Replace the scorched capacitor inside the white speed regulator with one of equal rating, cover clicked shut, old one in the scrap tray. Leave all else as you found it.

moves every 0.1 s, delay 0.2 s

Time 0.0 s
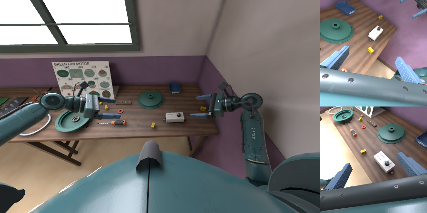C548 R542603335426555539543494590110e580612249 L448599329577554534546490412110e371569243

hold
R498501497
R496503493
R491507486
R487510479
R483513471
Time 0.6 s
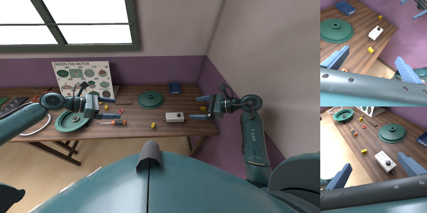C548 R540605332426555539543494590110e579613246 L448599329577554534546490412110e371569243

R479516466e485506460
R477517463e482504456
R477517463e483500454
R479516466e485497457
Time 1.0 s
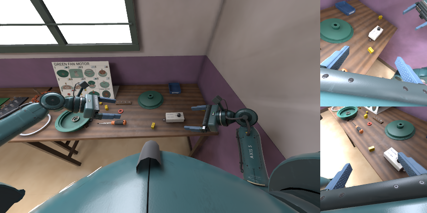C548 R532611318427555540543493590110e573615229 L448599329577554534546490412110e371569243

R482514471
R487510478
R491506485
R495504491
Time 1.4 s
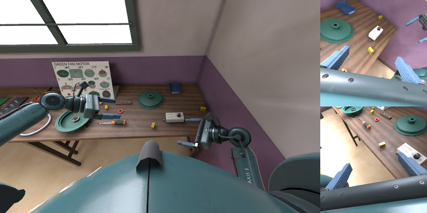C548 R524617305427555539543493590110e568614214 L448599329577554534546490412110e372569243

hold
hold
hold
B500501498
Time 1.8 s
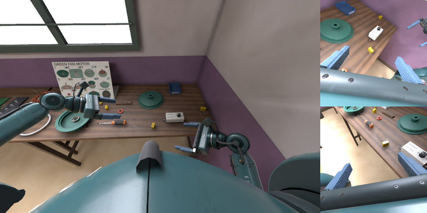C548 R523618303427555539543493590110e568613211 L448599329577554534546490412110e371569243

B502502491
B504505481
B505507472
B507509463
B508511455
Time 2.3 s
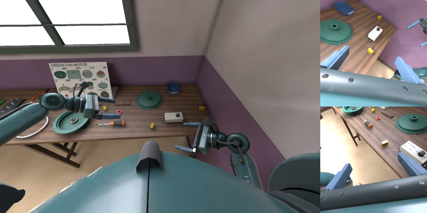C548 R523618303426555539543494590110e567613210 L448599329577554534547490412110e371569245

B510513447
B511515440
B513516434
B514518429
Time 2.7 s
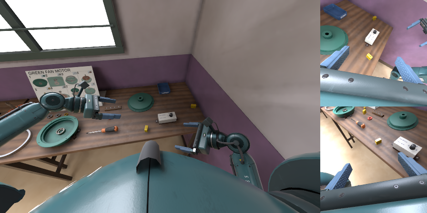C548 R523618303427555539543493590110e566613210 L448599329577554534546490412110e371569247

B515519424
B516519421
B516519419
B516520418
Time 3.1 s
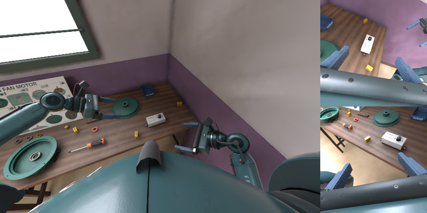C548 R523618303427555539543493590110e566613210 L448599329577554534546490412110e371569248

B516520417
B516520418
B516519420
B515519423
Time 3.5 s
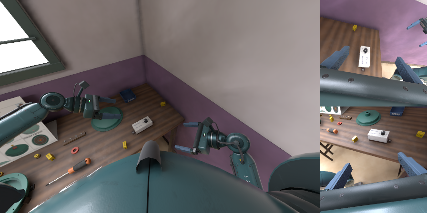C548 R523618303427555539543493590110e566613210 L448599329577554534546490412110e371569248

B514518428
B513516433
B512515439
B510513445
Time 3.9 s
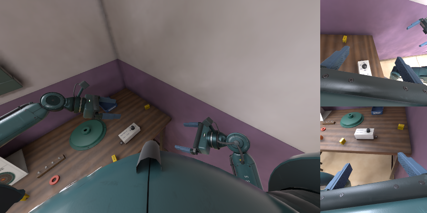C548 R523618303427555539543494590110e567613210 L448599329577554534546489412110e371569247

B509512453
B507510461
B506508470
B504505479
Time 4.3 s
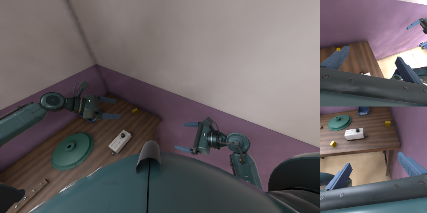C548 R523618303426555539543494590110e567613210 L448599329577554534546490412110e371569245

B502503488
hold
hold
hold
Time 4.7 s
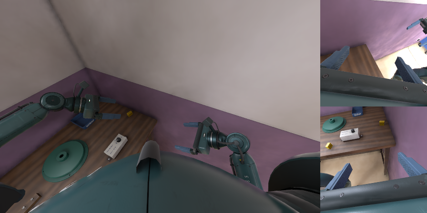C548 R523618303427555539543494590110e568613211 L448599329577554534546490412110e371569243

hold
L498505497500498501500
L496511493499496502496
L494518487499493503500
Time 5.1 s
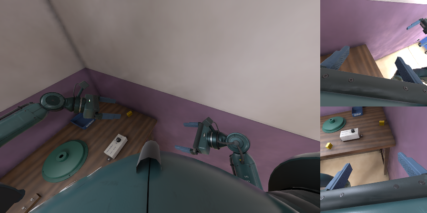C548 R523618303427555539543494590110e568613211 L448599329577554535547490412110e371568242

L491525483499489504493
L488533479499486505500
L487535477498486505495
L490526482498490503500
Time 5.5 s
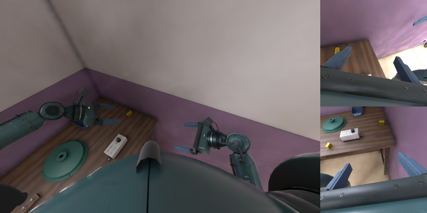C548 R523618303426555539543494590110e568613211 L445608324569558543558491419101e368563234

L494515489499494502500
L496510494500496502500
L497509494500496502500
L497509493499496501500
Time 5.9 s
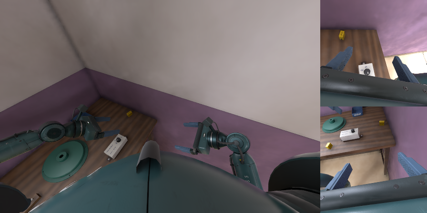C548 R523618303427555539543494590110e568613211 L441618317560562551569493428096e367560230

L496509494499496501500
L500509494e502509492
L501508495500498501500e507524483
L497512491500495502496e512534471
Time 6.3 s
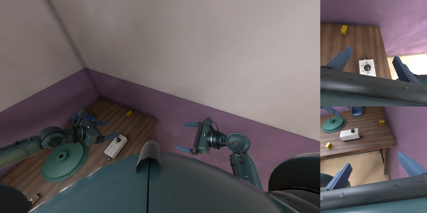C548 R523618303427555539543494590110e568613211 L439622314556563554573494432096e367560228

L491519486499491504500e521543459
L489525483499489504495e529545453
L488527482499488504500e533540454
L489528482499489505500e535534457
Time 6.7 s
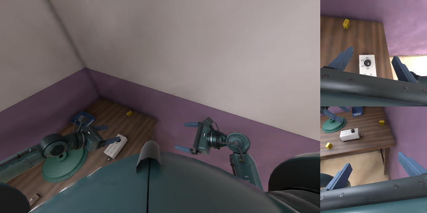C548 R523618303426555539543494590110e568613211 L437628310548566558579496439089e375577212

L491523485499491504500e533526465
L494516489499493503500e526518476
L497509493499496501500e515510487
Le506504495
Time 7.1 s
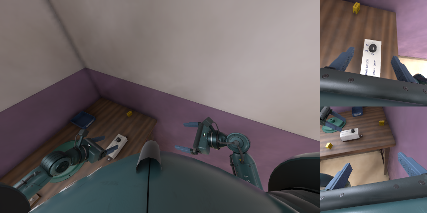C548 R523618303427555539543493590110e568613211 L433639302535569563588499452089e388588198

L500501500
L500500501
hold
hold
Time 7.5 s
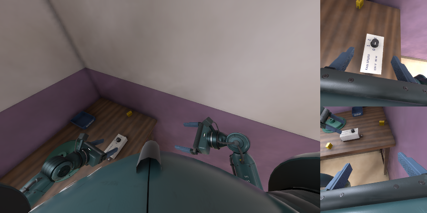C548 R523618303427555539543493590110e568613211 L432641301533570564589500454089e389589196

L502505504500499501497e511510499
L504511507500498501492e522521499
L507517510500497500500e530526500
L507520512500497500494e532527503
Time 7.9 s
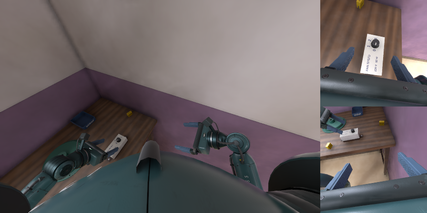C548 R523618303427555539543494590110e568613211 L433643303532570564589500455081e394593196

L507520511e530523504
L505519510500499500495e525518505
L504516508e519513505
L503513505e514509504
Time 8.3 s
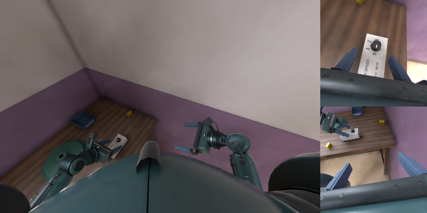C548 R523618303427555539543494590110e568613211 L436651307530570565591500458070e406603198

L501507503e508505502
hold
hold
L500500500500500500460
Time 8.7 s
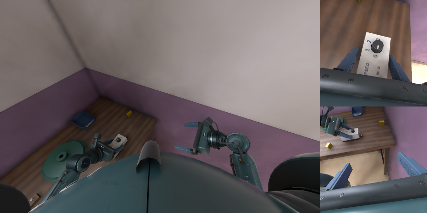C548 R523618303427555539543494590110e568613211 L437655309530570565591500458070e410606199

L500501500500500500460
L500500500500500500460
L498500500501500501460
L498500500501500501490
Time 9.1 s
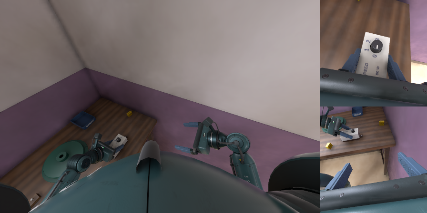C548 R523618303426555539543494590110e567613211 L437655309531570565591499458057e410606199

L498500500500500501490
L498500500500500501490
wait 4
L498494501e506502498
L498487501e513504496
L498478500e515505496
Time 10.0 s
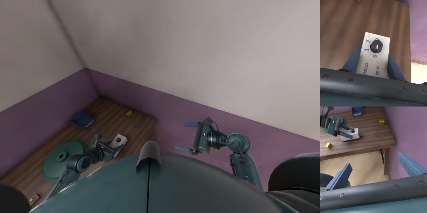C548 R523618303427555539543494590110e568613211 L437655309531570565591500458057e411606199

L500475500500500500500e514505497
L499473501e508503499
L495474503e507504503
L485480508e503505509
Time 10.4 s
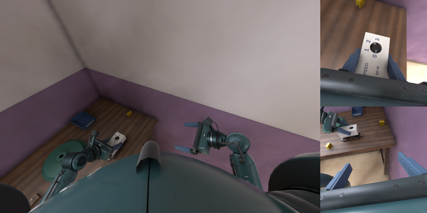C548 R523618303427555539543494590110e568613211 L436646309530570565591500458058e416608198

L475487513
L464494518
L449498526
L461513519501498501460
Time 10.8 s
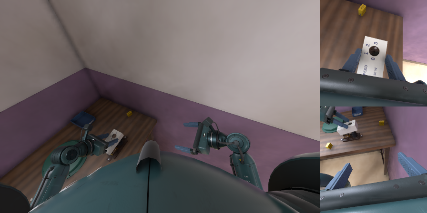C548 R523618303426555539543494590110e567613211 L431639312535570562589496455053e412608204

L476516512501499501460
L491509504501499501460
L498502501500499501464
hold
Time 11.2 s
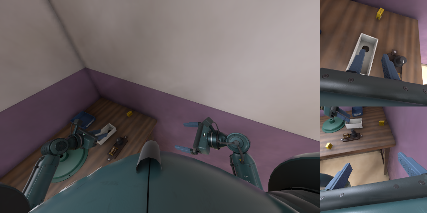C548 R523618303427555539543494590110e568613211 L416642319531570565591500458031e409608209

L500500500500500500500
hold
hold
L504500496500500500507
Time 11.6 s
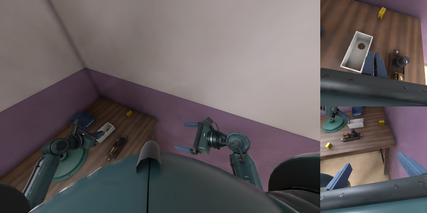C548 R523618303427555539543494590110e568613211 L416642319530570565591500458000e409608209

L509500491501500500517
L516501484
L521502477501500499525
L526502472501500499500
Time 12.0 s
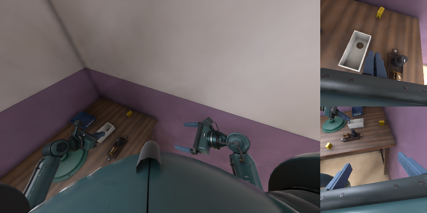C548 R523618303427555539543494590110e568613211 L418643316530569566591500458012e411608204

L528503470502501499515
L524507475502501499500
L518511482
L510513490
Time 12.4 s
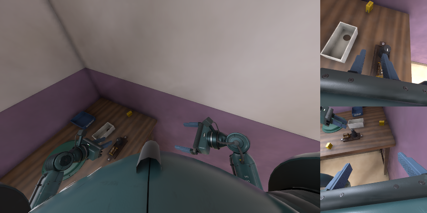C548 R523618303426555539543494590110e568613211 L429644305531567567591500458040e419606192

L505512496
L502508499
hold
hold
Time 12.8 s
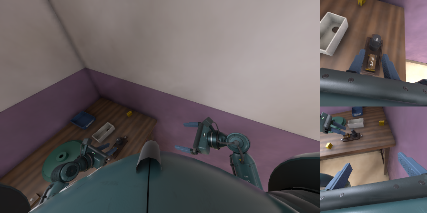C548 R523618303427555539543494590110e568613211 L433649301531567567591500458040e422605189

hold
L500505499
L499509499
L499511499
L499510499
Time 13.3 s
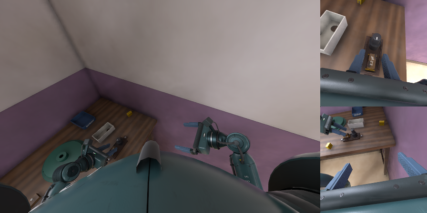C548 R523618303427555539543494590110e568613211 L433651301531567567591500458040e422605189

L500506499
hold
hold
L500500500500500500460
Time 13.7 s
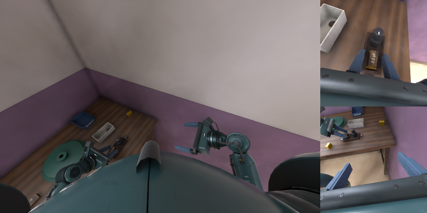C548 R523618303427555539543494590110e568613211 L433654300531567567591500458040e422605189

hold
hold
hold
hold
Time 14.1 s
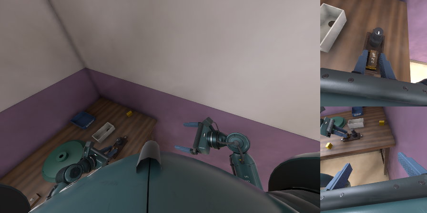C548 R523618303427555539543494590110e568613211 L433654300531567567591500458019e422605189

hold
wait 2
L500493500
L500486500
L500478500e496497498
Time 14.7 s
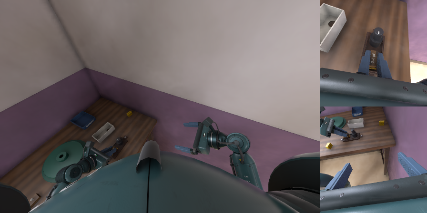C548 R523618303427555539543494590110e568613211 L433653300531567567591500458016e422605189

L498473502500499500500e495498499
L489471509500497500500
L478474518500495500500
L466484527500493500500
